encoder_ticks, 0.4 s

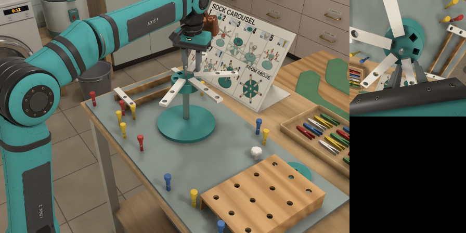R joints -33 7 84 0 89 -16, 617 363 215, 0 0 -100, -76 65 0, 32. Camera 297 -625 807, 20 77 -61, 96 -27 -3
1671,2123,3008,2047,3063,1864,32

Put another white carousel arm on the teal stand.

1638,2115,2983,2046,3096,1821,37
